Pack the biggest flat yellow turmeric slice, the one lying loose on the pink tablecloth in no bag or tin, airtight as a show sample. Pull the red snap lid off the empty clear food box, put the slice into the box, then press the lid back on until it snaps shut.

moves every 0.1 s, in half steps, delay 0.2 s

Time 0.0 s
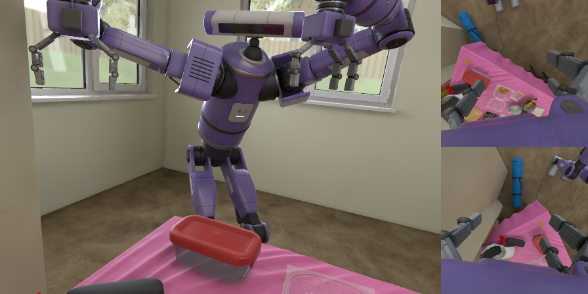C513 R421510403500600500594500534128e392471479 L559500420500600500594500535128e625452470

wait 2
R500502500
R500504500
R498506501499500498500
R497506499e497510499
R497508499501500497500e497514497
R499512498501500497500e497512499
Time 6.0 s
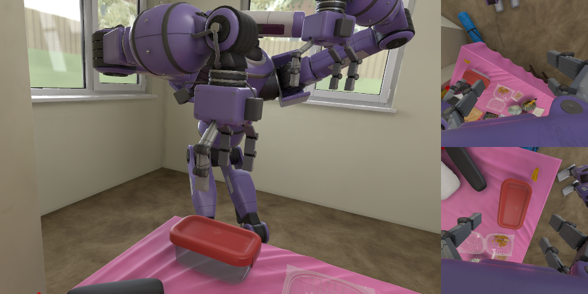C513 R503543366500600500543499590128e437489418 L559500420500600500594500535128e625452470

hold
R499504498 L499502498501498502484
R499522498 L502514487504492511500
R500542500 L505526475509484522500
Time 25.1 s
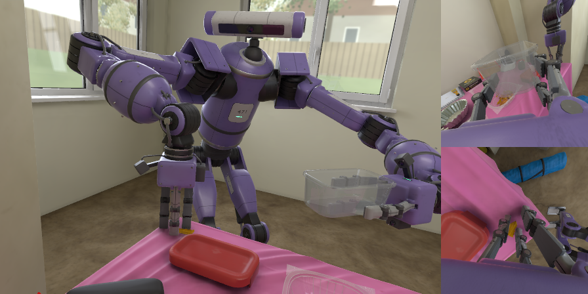C513 R479584394500600500493500600019e413491436 L568552369406500466466508594074e632531471

hold
R502490499500502500521
R504478501500508500500
R512474498498518501500
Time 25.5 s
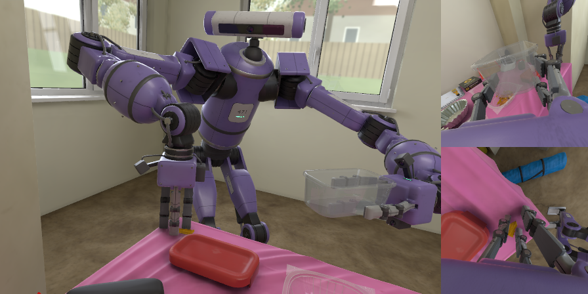C513 R479583394499600500493500600019e413491436 L568552369406500466466508594074e632531471

R520482498500526500500
R527492498500530500500
R528496497500532500500
R530496497500532500500
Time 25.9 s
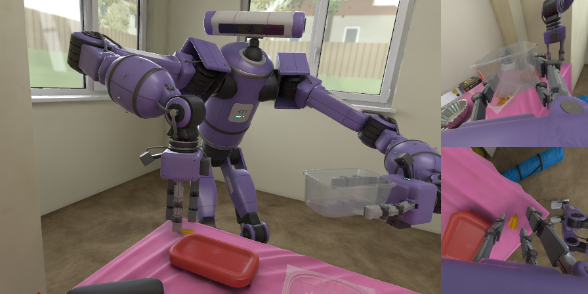C513 R483579394499600500511500599040e414491435 L568551369406500466466508594074e632531471

R527496498500528500500
R516498499500516500500
R504500501500506500500
R500500500
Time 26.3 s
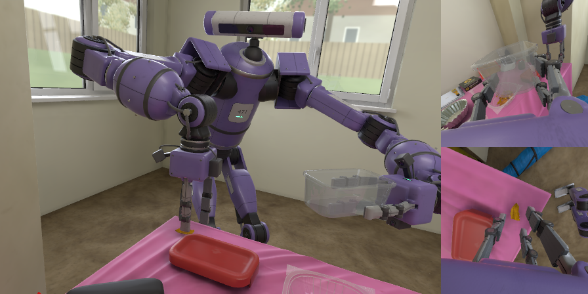C513 R488578393499600500530501595040e417494432 L568551369406500466466508594074e632531471

hold
R500502500
R503510503500496500500
R508518506500494500500
R506524506
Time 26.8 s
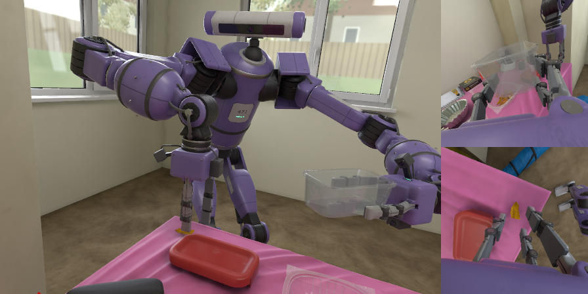C513 R489579393499600500530501595040e417494431 L568551369406500466466508594074e632531471

R501524502498498501500
R500520500
R502514499
R502514499500500500479
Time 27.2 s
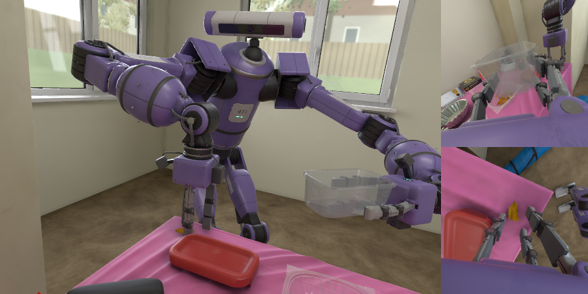C513 R489583394499600499527501596040e418496431 L568551369406500466466508594074e632531471

hold
hold
hold
hold
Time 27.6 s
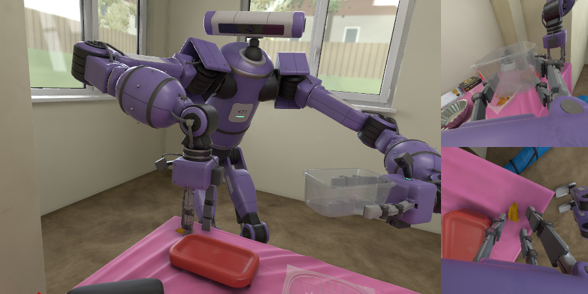C513 R489583394500600500527500596040e418497431 L568551369406500466466508594074e631531471

hold
hold
hold
hold
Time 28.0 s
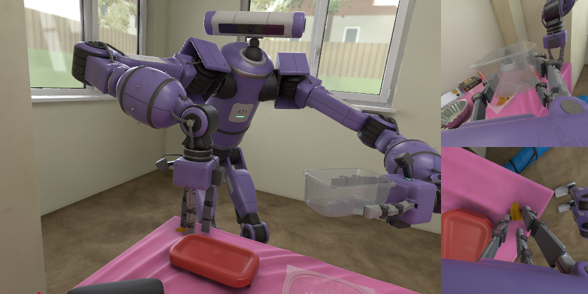C513 R490584395500600500527500596022e418497431 L568551369406500466466508594074e631531471

R499512496498500501497
R499512496498500501497
R497512497498500501497
R499512496498500501497
R499512496499500503497
R499512496498500501497
R497512497498502501497
R497512497499502503497
hold
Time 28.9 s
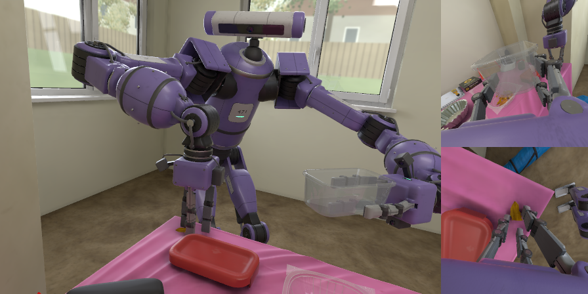C513 R490584395500600500527500596022e418497431 L568551369406500466466508594074e632531471

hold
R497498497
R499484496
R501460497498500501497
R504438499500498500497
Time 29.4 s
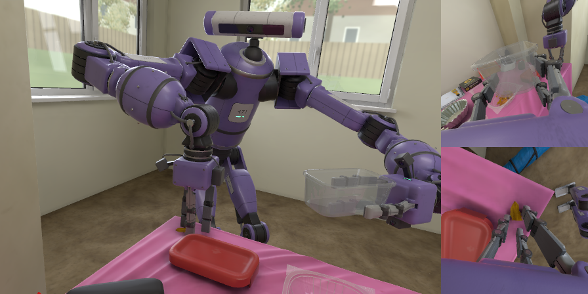C513 R489583394499600499528501596022e418496431 L568552369406500466466508594074e632531471

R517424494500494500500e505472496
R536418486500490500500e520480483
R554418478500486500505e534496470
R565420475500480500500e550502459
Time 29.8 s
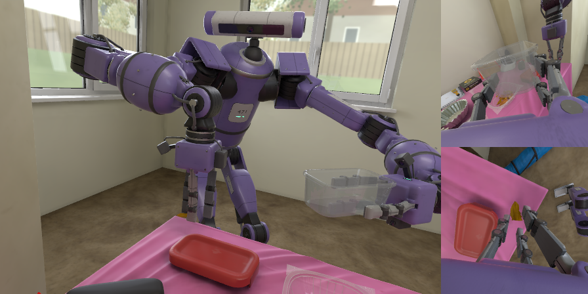C513 R492569393499600499525502597023e419491430 L568551369406500466466508594074e631531471

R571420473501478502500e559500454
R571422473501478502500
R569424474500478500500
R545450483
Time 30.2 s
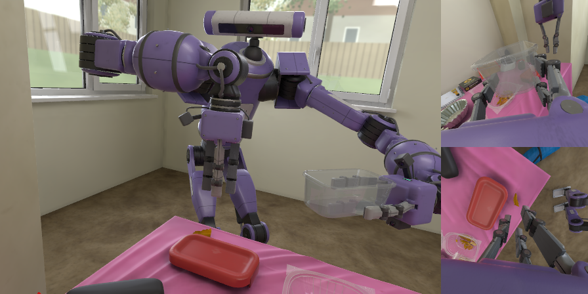C513 R506551388499600499510501599018e431491421 L567552369406500466466508594074e632531471

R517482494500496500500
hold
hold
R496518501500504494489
